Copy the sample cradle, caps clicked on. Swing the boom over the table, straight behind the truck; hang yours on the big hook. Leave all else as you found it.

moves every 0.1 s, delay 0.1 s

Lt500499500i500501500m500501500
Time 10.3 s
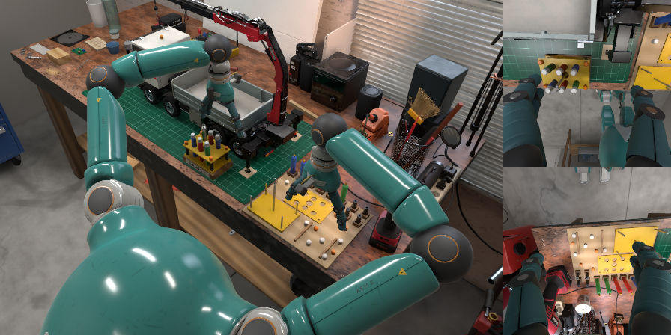C543 R537681408500600500426499567126t500425646i512574647m488574647e576636344 L477680489500600500573500432126t500575645i512426647m488426647e406636471

L500497500t500491500i500509500m500509500
L500491500t500488500i500512500m500512500
L500485500t500489500i500511500m500511500
L500482500t500492500i500511500m500511500
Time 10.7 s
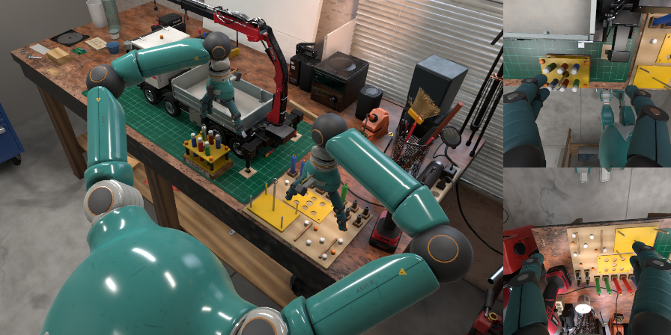C543 R537681408500600500426499567126t500425646i512574647m488574647e576636344 L477676489500600500573500432109t500564646i512438647m488438647e406635470

L500481500t500493500i500511500m500511500
L500483500t500494500i500511500m500511500
L500489499t500494500i500511500m500511500
Lt500494500i500511500m500511500
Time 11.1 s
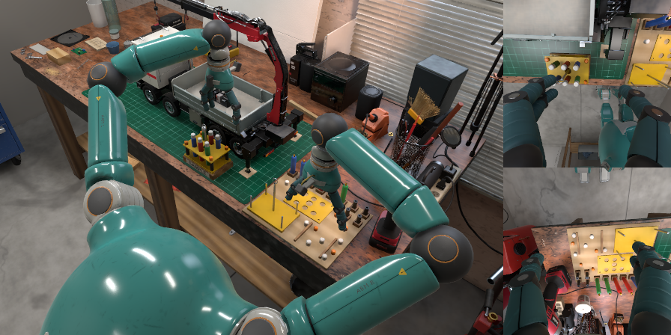C543 R537681408500600500426499567126t500425646i512574647m488574647e576636344 L477669489500600500573500432089t500556646i512450647m488450647e408633470

Lt500493500i500511500m500511500
Lt500492500i500511500m500511500
Lt500491500i500512500m500512500
Lt500491500i500512500m500512500
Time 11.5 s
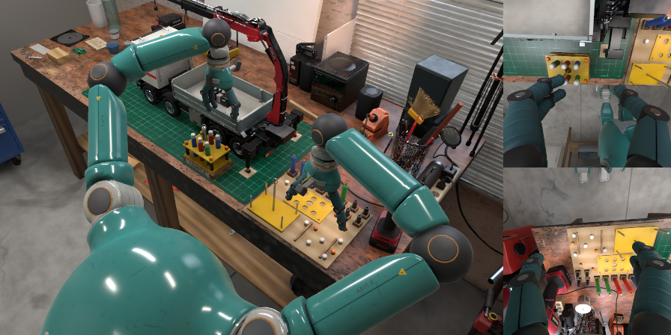C543 R537681408500600500426499567126t500425646i512574647m488574647e576636344 L477669489500600500573500432067t500547646i512463647m488463647e408633470

Lt500491500i500512500m500512500 B500499500
Lt500491500i500513500m500513500 B501495502
Lt500489500i500513500m500513500 B502490504
Lt500488500i500506500m500506500 B504484507
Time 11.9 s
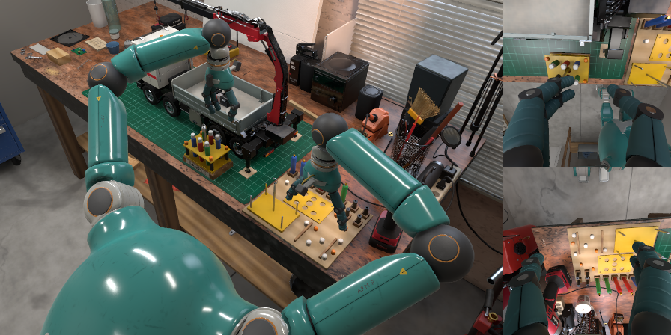C543 R538681407500600500426500567126t500425646i512574647m488574647e578636344 L477669488501600500574500433041t500536646i512478647m488478647e409633468

Lt500487499i500506499m500506499 B505479509
Lt500487499 B507474510
Lt500497499 B507471511
L501499500t500491497i500510497m500510497 B508468513
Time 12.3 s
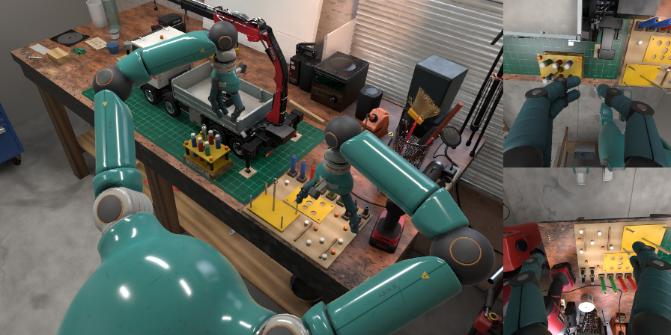C543 R546681405500600500424499565126t500425646i512574647m488574647e587636342 L483669484500600500576500435022t500522645i512483646m488483646e415633462

Lt500495500i500501500m500501500 B509466515
Lt500497501 B509464515
Lt500498502 B509463515
Lt500495498i500504499m500504499 B509464514
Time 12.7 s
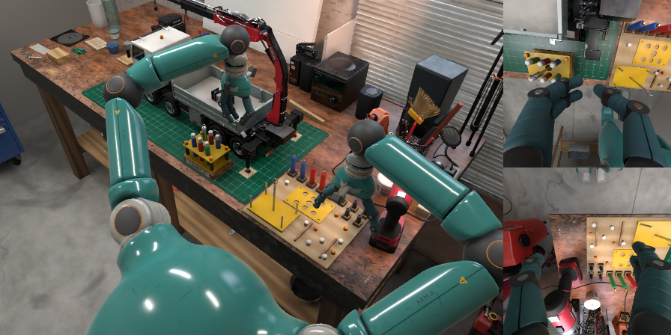C543 R557681402500600500421499561126t500425646i512574647m488574647e601636341 L490669478500600500579500438016t500518645i512485646m488485646e424633453

Lt500499500i500499501m500499501 B508466514
B508468513
Li500497501m500497501 B507471512
B506474511
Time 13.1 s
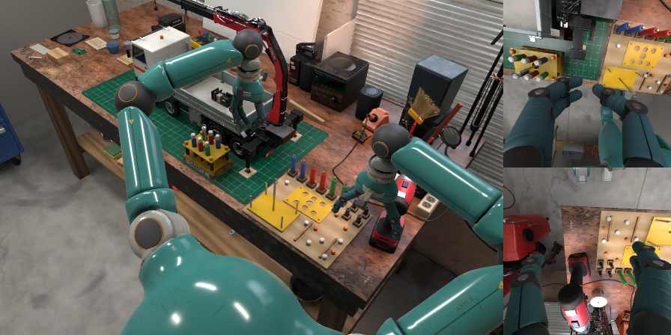C543 R568681399499600500418499558126t500425646i512574647m488574647e614636340 L498669473500600500581500441015t500517645i512485647m488485647e432633445

B505479509
B504484506
B503490504
hold
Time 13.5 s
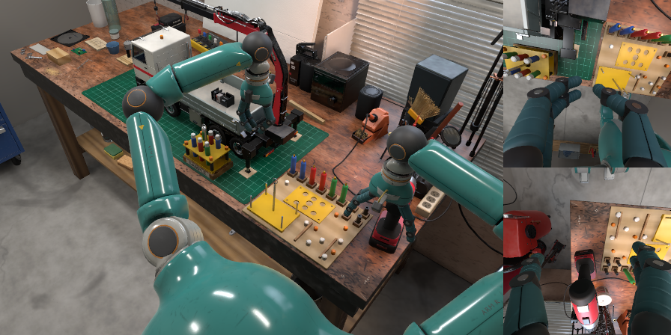C543 R573681398499600500417499556126t500425646i512574647m488574647e620636340 L502669470500600500582500443016t500517645i512484647m488484647e437633441

hold
hold
hold
hold
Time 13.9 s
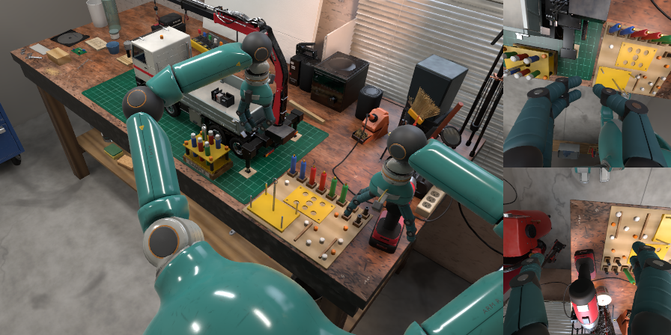C543 R573681398499600500417499556126t500425646i512574647m488574647e620636340 L501669470500600500582500443016t500517645i512484647m488484647e436633441

hold
hold
R502501495502493500500t500502500i500498500m500498500 L503494498500498500500
R504501490504486500500t500511500i500489500m500489500 L509488495500496500500
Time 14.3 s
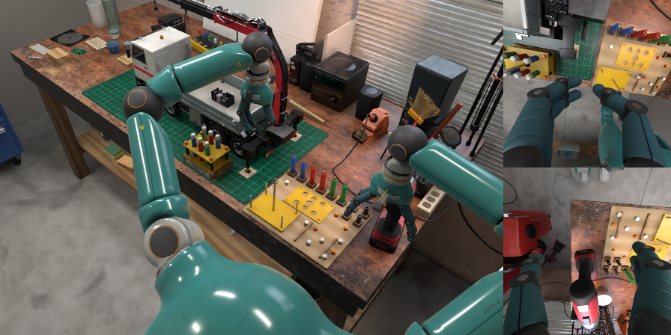C543 R573681397500600501415499553126t500426646i512573647m488573647e621636339 L502668470500600500583500444016t500517645i512484647m488484647e437632441

R505501488504484501500t500507503i500495502m500495502 L523488487500493500500
R504501488504483501500t500501499i500499499m500499499 L535493481500489500500
R505502488504483500500t500501499i500497499m500497499 L543497476500486500500
R505502488504483500500t500501498i500498499m500498499 L546499474500485500500e536486497
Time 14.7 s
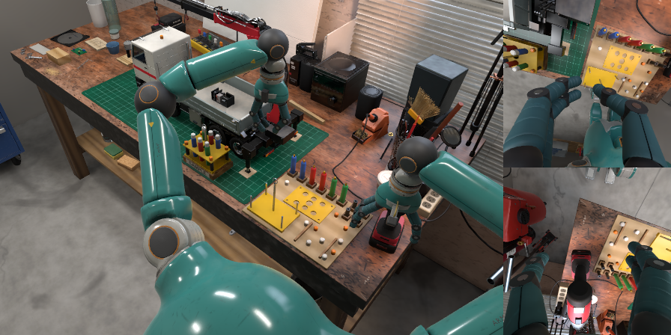C543 R575681392498600508405496530118t500432646i512567647m488567647e625639332 L516665463500600500590500457016t500517645i512484647m488484647e447628441

R505502488504483501500t500503499i500497499m500497499 L548499474500485500500e539485494
R505502488504483501500t500503501i500497501m500497501 L548499474501485500500e541487492
R505501488505483501500t500515503i500488502m500488502 L548501473500484500500e541490491
R504502488505483501500t500502501i500497501m500497501 L547502474500484500500
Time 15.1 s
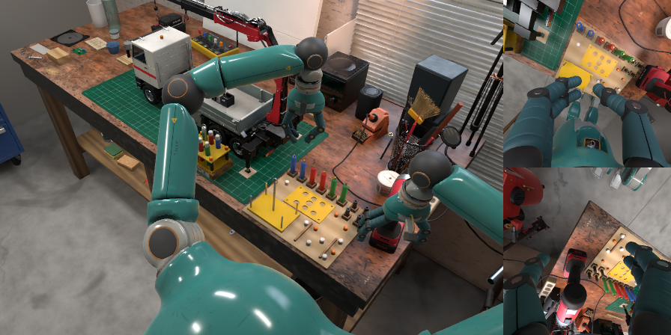C543 R577682387494599513400493504107t500437647i512561648m488561648e629642324 L536665452500600500598500479016t500517645i512484647m488484647e465623438

R504502488504483500500t500509501i500493501m500493501 L547505474500485500500
R505502488504483500500t500494498i500505499m500505499 L547510474500485499500
R505501488504483501500 L544518476500485499500
R504501488504483501500e503503476 L541525478500485500500
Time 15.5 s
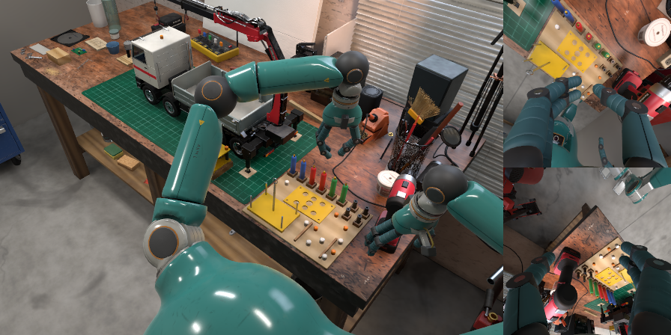C543 R579683382489598518403493479105t500438646i512560648m488560648e631645315 L557669441500600500600500501016t500517645i512484647m488484647e483622434

R504502488504483500500i500503499m500503499 L533536482500485500500
R505502488504484500500 L525544487501485499500e521510497
R504502489504483501500 L514550493501489499500e512512503
R504501489504483501500 L506550497500493499500e506515508
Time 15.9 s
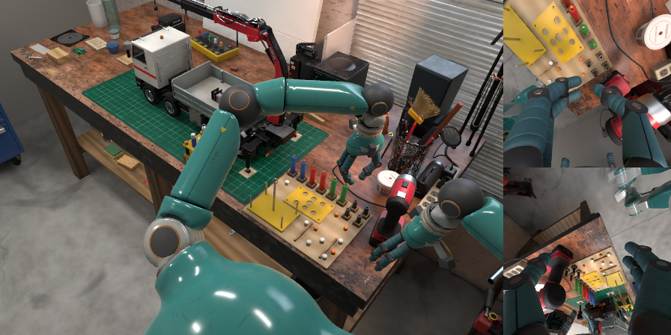C543 R581683377484596521411495454110t500436646i512563647m488563647e632647305 L568687435500600501598500521016t500517645i512484647m488484647e493627432

R505501488504483501500 L501547499e504516510
R505502488504483500500 L500541500e503514508
R505502489504484500500 L500531501
R504501490504485501500 L500523500
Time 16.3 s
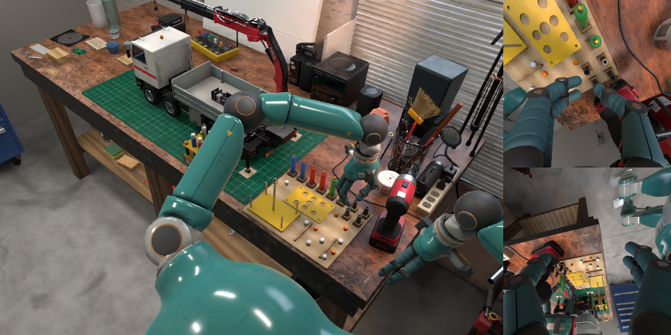C543 R583684372478595522425498434110t500436646i512563647m488563647e632649296 L568705434500600500597500524016t500517645i512484647m488484647e495633436

R503501492503488501500 L500515500500500500500
R502501495502492500500 L500509500
R501500497
R500500499
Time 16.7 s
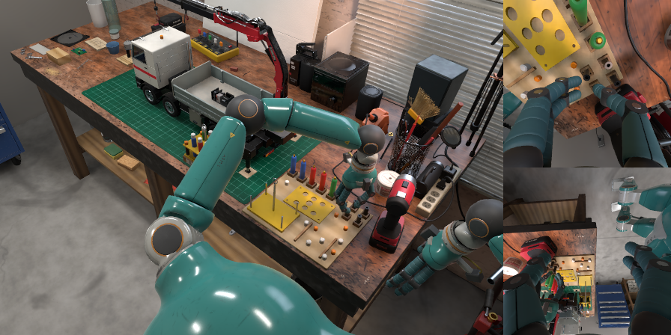C543 R584684370474594523434501425110t500436646i512563647m488563647e631649291 L568709434500600500597500524016t500517645i512484647m488484647e495635437

hold
hold
L499508502
L499515503
L500516502
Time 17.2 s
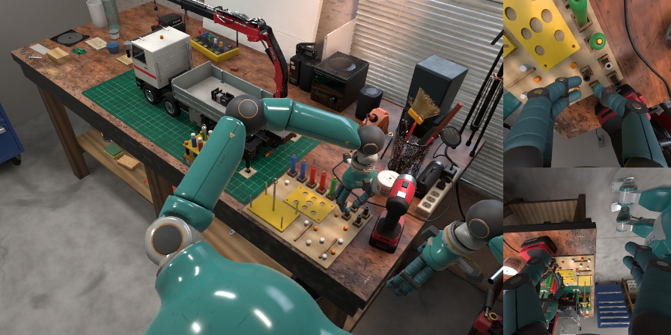C543 R584684370474594523434500425110t500436646i512563647m488563647e631649291 L568711435500600500597500524016t500517645i512484647m488484647e495636437

L500511501
L500506500
L500502500
hold
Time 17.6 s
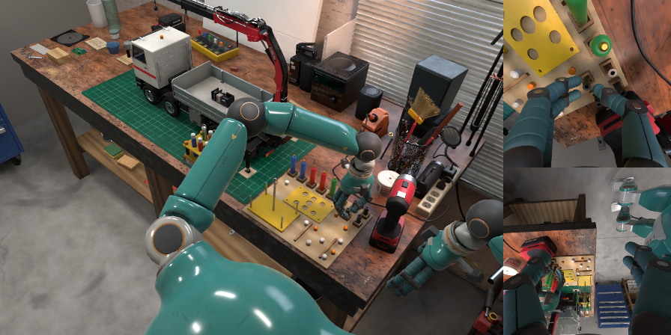C543 R584684370474594523434500425110t500436646i512563647m488563647e631649291 L568715435500600500597500524016t500517645i512484647m488484647e496638438

Lt500496500i500505500m500505500
Lt500495500
Lt500495500i500505500m500505500
Lt500495500i500506500m500506500
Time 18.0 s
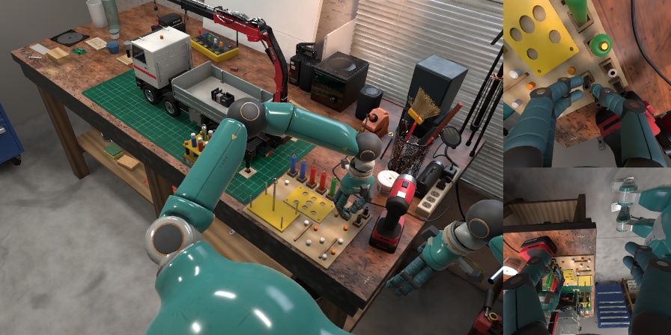C543 R584684370474594523434500425110t500436646i512563647m488563647e631649291 L568715435500600500597500524008t500513645i512488647m488488647e496638438

Lt500495500i500506500m500506500
Lt500500499i500501500m500506500
Lt500498499i500503498m500501499
Lt500495498i500505498m500501499
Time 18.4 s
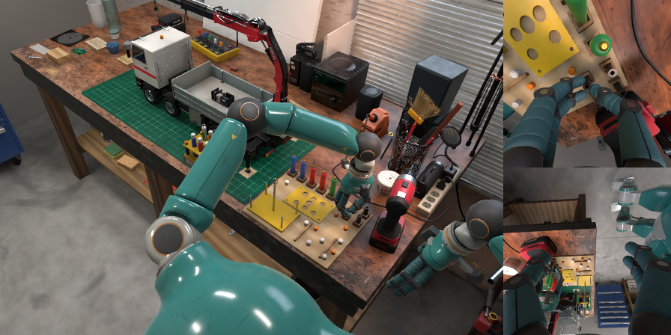C543 R584684370474594523434500425110t500436646i512563647m488563647e631649291 L568715435500600500597500524004t500512646i512489648m488494647e496638438

L500499500i500505498
L500492500m500501499
L500482500t500497499i500506498
L497471500
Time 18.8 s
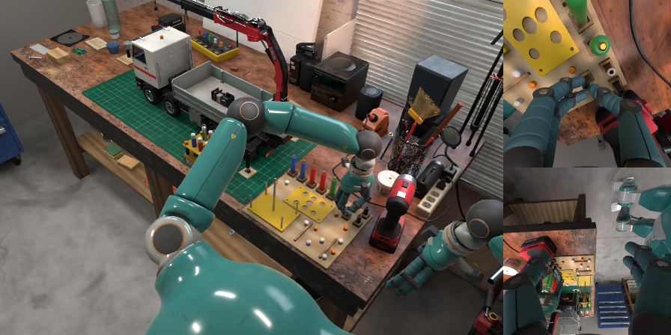C543 R584684370474594523434500425110t500436646i512563647m488563647e631649291 L568712435500600500597500524002t500511645i512489647m488495645e495636437

L492463500500499501500
L478463501500498501500
L465469501500497501500e465478502
L455481502e458483506
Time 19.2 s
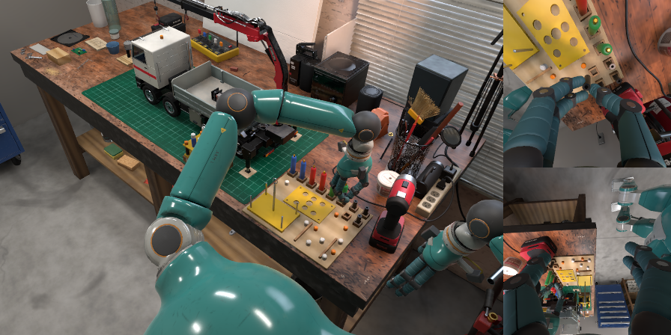C543 R584684370474594523434500425110t500436646i512563647m488563647e631649291 L559697436500600500596500527002t500511646i512489647m488495645e486628437

L451492502500498501500e453494511
L452500503499498501500e455504514
L458502503499498501500e460506511
L466504501500498501500e468508509
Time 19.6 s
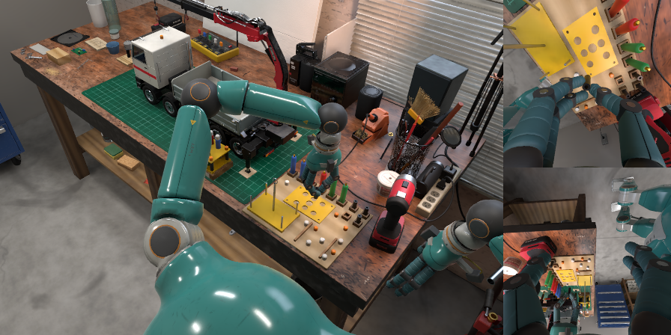C543 R584684370474594523434500425110t500436646i512563647m488563647e631649291 L540695436499600500596501529002t500511646i512489647m488495645e466628442

L474505501e476511508
L485507501e487510506
L494508501
L499506500
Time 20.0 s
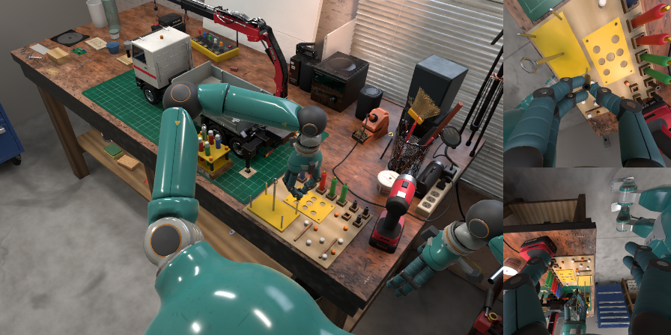C543 R584684370474594523434500425110t500436646i512563647m488563647e631649291 L532698437499600501595501530002t500511646i512489647m488495645e459632444

L500504500
L500503500
hold
L500501500
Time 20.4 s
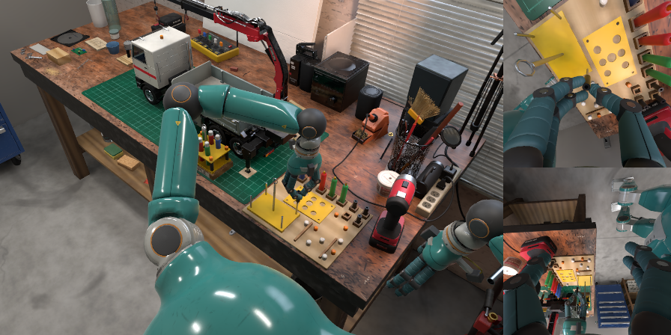C543 R584684370474594523434500425110t500436646i512563647m488563647e631649291 L532699437499600500595501530002t500511646i512489647m488495645e459632445

hold
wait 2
L501501499500500501500
L501503499501500502500
L501504499
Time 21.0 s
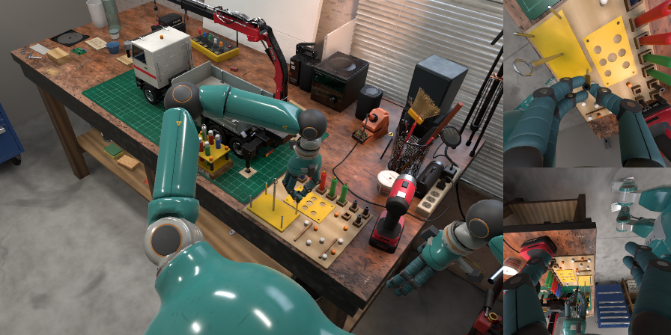C543 R584684370475594523434500425110t500436646i512563647m488563647e631649291 L532700437497600501595502530002t500511646i512489647m488495645e460632445

L500504500
L500504500
L500504500
L500504500
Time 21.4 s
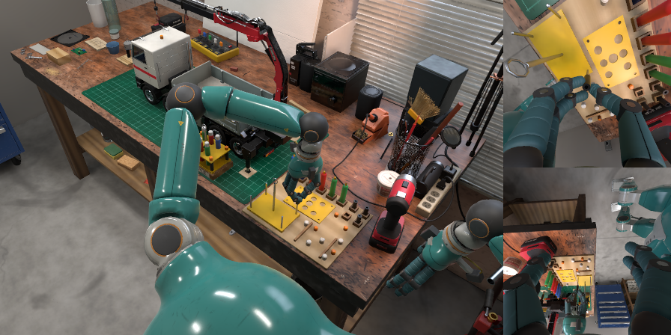C543 R584684370475594523434500425110t500436646i512563647m488563647e631649291 L532702436497600501595503530002t500511646i512489647m488495645e461633445

L500504500
L500503500
hold
hold
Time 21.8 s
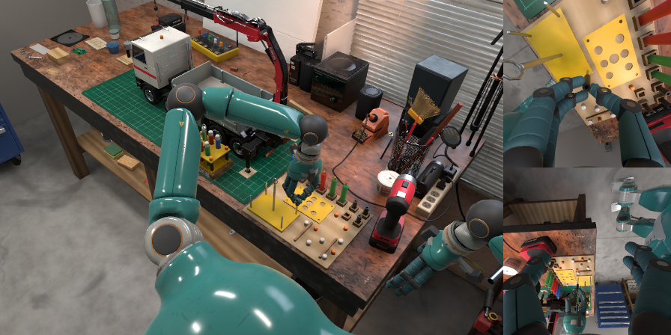C543 R584684370474594523434500425110t500436646i512563647m488563647e631649291 L532703436497600501595503530002t500511646i512489647m488495645e461633445

hold
L500507500
L500514500
L500519500
L500520500
